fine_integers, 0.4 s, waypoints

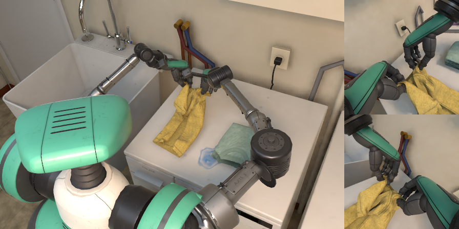R 644 21 972, -1 25 -97, 91 41 10, 0, tips 17 45 122, 21 61 126, 4 60 125, -12 53 122, -27 54 110. L 647 98 972, -5 -27 -96, -88 47 -9, 0, tips 17 -44 123, 21 -58 126, 4 -55 126, -13 -50 122, -27 -51 110. Base. Camera -197 -417 1831, 57 40 -71, 50 -86 -9
64416,2127,97185,-16080,-25127,-3151,28,1718,4474,12196,2110,6050,12585,372,5953,12548,-1221,5290,12154,-2729,5442,10960,64722,9819,97175,14964,-25348,3152,0,1689,-4438,12282,2088,-5837,12638,413,-5481,12582,-1268,-4953,12182,-2731,-5083,10960,0,0,0

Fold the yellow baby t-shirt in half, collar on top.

63566,2085,97825,-16015,-25305,-3138,0,1924,6968,10877,1994,4068,11786,445,4861,12049,-1221,5279,12153,-2724,5436,10961,63875,9800,97807,15017,-25452,3089,0,1641,-5404,11878,2083,-4711,12207,449,-5017,12365,-1262,-4955,12167,-2723,-5079,10961,4,3,-1
